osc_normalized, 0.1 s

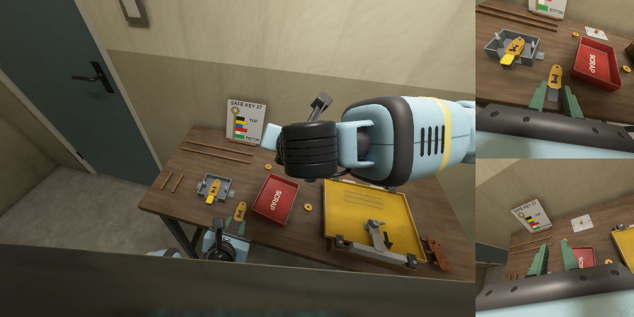R 461 -78 1101, 76 0 -65, -16 -97 -19, 26. L 341 27 872, 82 -18 -54, -22 -98 -1, 31. Base. Camera 116 6 1421, 66 5 -75, 7 -100 0

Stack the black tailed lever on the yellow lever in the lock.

[0.000, 0.000, 0.000, 0.000, 0.000, 0.000, 0.53, 0.003, -0.001, -0.014, 0.000, 0.000, 0.000, 0.44, 0.000, 0.000, 0.000]
